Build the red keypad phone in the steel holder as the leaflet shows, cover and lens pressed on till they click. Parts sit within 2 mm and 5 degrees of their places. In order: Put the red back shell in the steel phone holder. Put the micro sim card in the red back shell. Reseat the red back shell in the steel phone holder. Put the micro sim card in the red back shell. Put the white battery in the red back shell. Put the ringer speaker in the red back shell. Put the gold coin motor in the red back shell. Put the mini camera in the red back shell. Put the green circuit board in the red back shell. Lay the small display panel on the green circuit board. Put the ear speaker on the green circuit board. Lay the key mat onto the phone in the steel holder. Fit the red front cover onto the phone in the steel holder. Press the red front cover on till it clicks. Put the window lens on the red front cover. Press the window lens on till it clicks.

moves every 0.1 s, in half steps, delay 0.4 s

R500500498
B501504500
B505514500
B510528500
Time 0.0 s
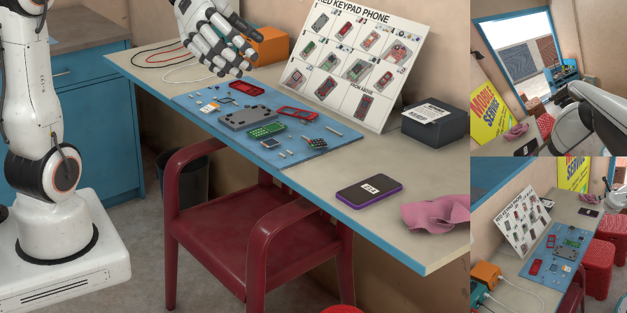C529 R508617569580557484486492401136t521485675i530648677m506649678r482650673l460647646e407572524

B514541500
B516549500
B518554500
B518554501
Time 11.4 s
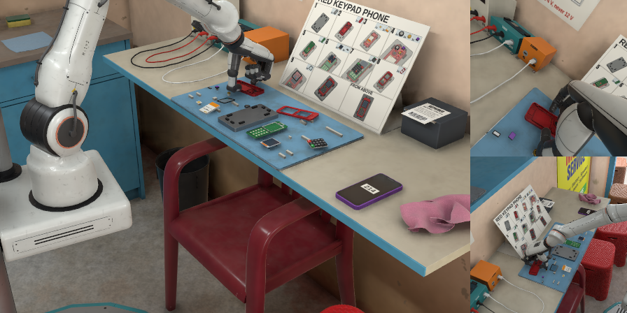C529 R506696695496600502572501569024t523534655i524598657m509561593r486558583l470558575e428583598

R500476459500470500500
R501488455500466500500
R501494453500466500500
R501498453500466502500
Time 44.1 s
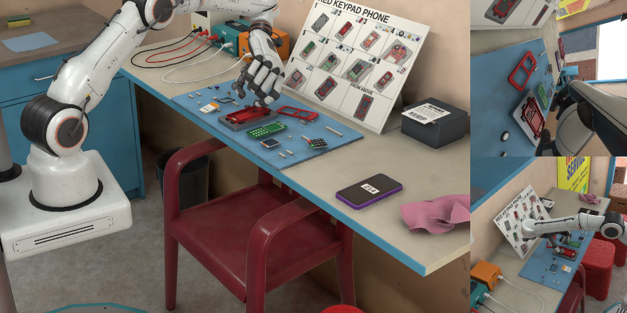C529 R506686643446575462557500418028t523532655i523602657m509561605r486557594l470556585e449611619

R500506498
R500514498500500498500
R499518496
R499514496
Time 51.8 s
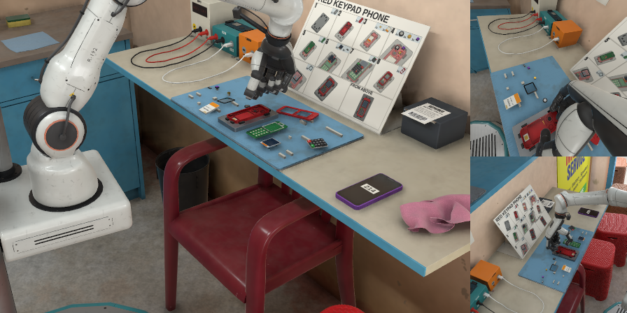C529 R509684647463588471518538591028t523532655i523602657m508562606r486557594l470555585e445588589

R499500494513468514500
R499500494513470516500
R499500496515470515500
R501502496515468513500
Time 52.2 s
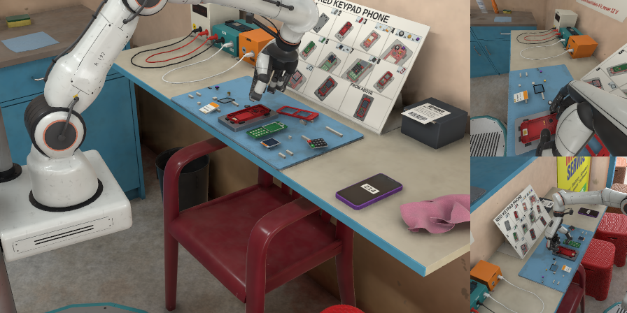C529 R509684647462588472492527596028t523532655i523602657m508562606r486557594l470555585e452594591

R501502496513468514500
R499504496513470514500
R499508496513472514500
R499516496508480511500
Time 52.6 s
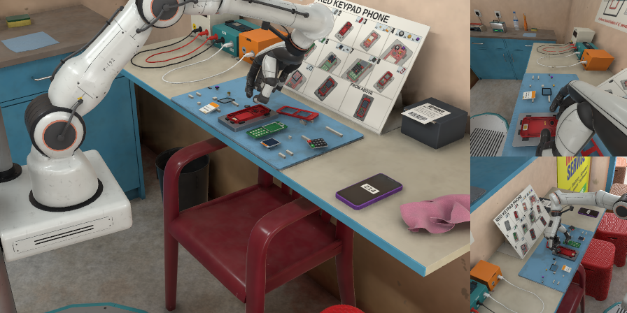C529 R509684646460587473467514593028t523532655i523602657m508562606r486557594l470555585e460603593

R497518496504488507500
R495512497501494504500
R498502498
hold
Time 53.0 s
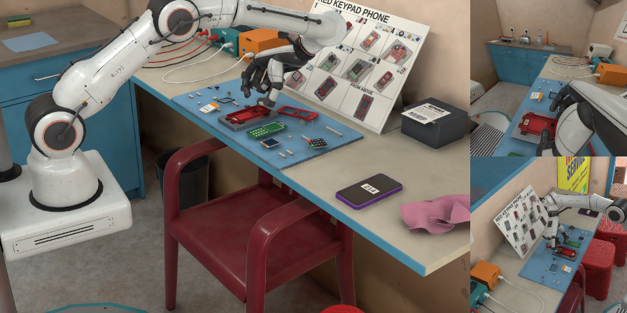C529 R510686646458587474447500585028t523532655i523602657m508562606r486557594l470555585e467612596

hold
R498508498497498496500
R498516500495498495500
R498516500
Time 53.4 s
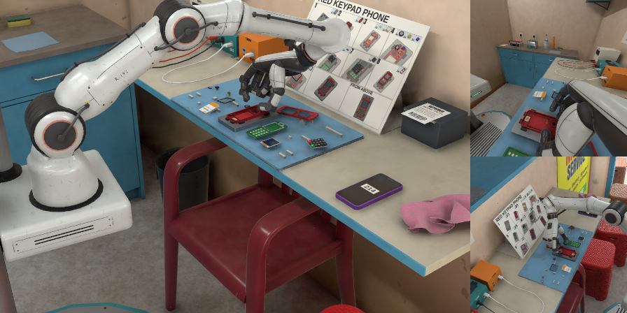C529 R510688645457586473443498582028t523532655i523602657m508562606r486557594l470555585e468614597

R500514498
R499510496
R498508498
R498504498
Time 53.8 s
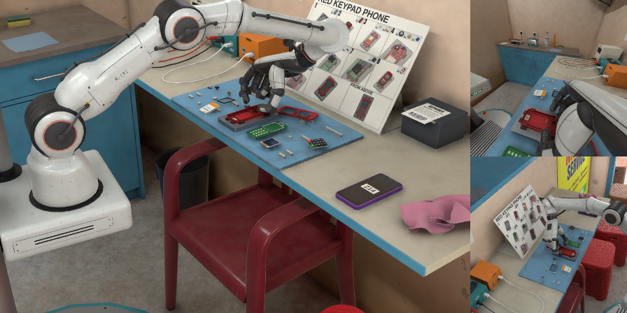C529 R510690646459586470443501582028t523532655i523602657m508562606r486557594l470555585e467615598

hold
hold
Rt501506500i501497500
Rt501508500i501495500
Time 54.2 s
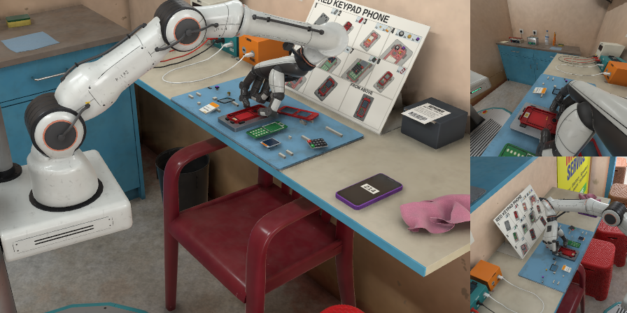C529 R510693645459586470443501582028t523532655i523602657m508562606r486557594l470555585e468615598

hold
Rt500501499i500498499
Rt500503498i500496498m501500497r500500498l500501498
Rt500505498i500495498m501499495r500500496l501501496
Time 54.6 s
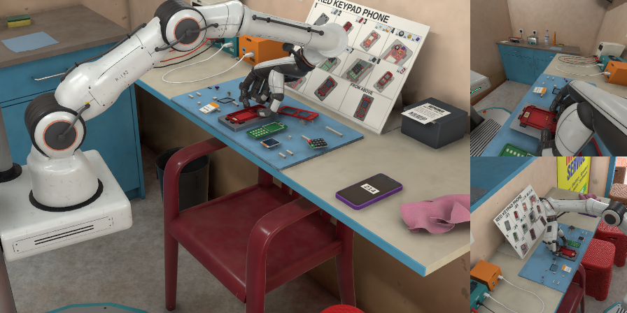C529 R510693645459586470443501582024t524536655i524600657m508562606r486557594l470555585e468615598

Rr500500496
Rm500500495r500500496l501501496
Rm500500495r500500496l501501496
Rm500500496r500501496
Rm500500496r500501496l500501497
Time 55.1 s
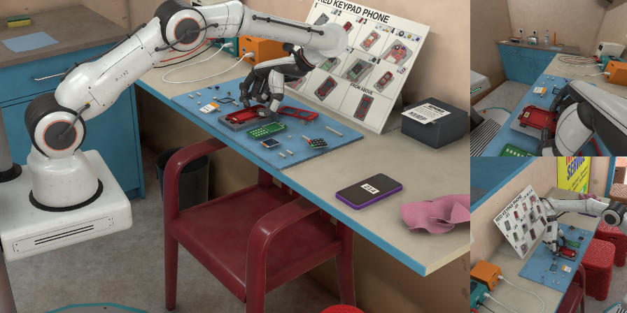C529 R510693645459586470443501582024t524535655i523599656m509561601r486557590l470556581e468615598

Rm500500496r500501496l500501497
R500496498m500500496r500501496l500501497
R500492498m500501496r500501496l500501497
R498488498
